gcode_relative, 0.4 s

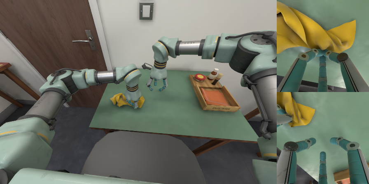R 542 -58 98, 0 0 -100, 53 -85 0, 42, tips 0 -29 146, 25 15 147, -25 15 147. L 458 65 17, 2 -4 -100, 81 -58 4, 0, tips 0 7 147, 6 -2 145, -8 -5 148. Base. Head 5 47. Camera 106 8 520, 67 6 -74, 9 -100 0

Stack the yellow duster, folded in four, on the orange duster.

T1 G91 G1 X0.1 Y46.3 Z-1.1 A0.0 B0.0 C0.0 S42.0
T2 G91 G1 X-0.6 Y0.1 Z3.3 A-2.1 B-9.0 C0.6 S0.0
